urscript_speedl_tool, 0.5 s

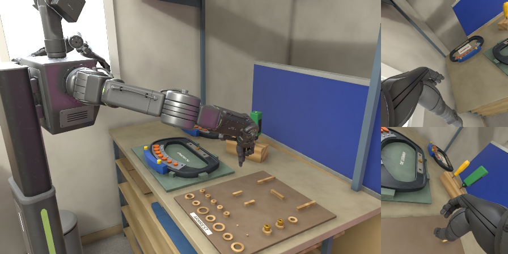R 183 504 1024, 0 100 1, 23 -1 97, 31, tips 13 18 104, 20 61 105, 5 61 105, -9 34 55, -18 33 50. L -476 241 1552, 1 100 0, -75 1 -66, 81, tips 13 10 103, 18 -89 104, 3 -90 105, -11 -90 102, -24 -88 86. Base. Camera 609, -1 33 94, 100 2 0

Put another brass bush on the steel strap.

speedl(in_tool([-0.134, -0.186, 0.005, 0.00, -0.02, 0.48]), a=5) # right
rq_move(158) # right
set_thumb([0.000, 0.000, 0.000]) # right
set_index([0.000, 0.000, 0.000]) # right
set_middle([0.000, 0.000, 0.000]) # right
set_ring([0.000, 0.000, 0.000]) # right
set_little([0.000, 0.000, 0.000]) # right
speedl(in_tool([0.001, 0.000, 0.000, 0.00, 0.00, 0.00]), a=5) # left
rq_move(0) # left
set_thumb([0.000, 0.000, 0.000]) # left
set_index([0.000, 0.000, 0.000]) # left
set_middle([0.000, 0.000, 0.000]) # left
set_ring([0.000, 0.000, 0.000]) # left
set_little([0.000, 0.000, 0.000]) # left
set_base([0.000, 0.000, 0.000])
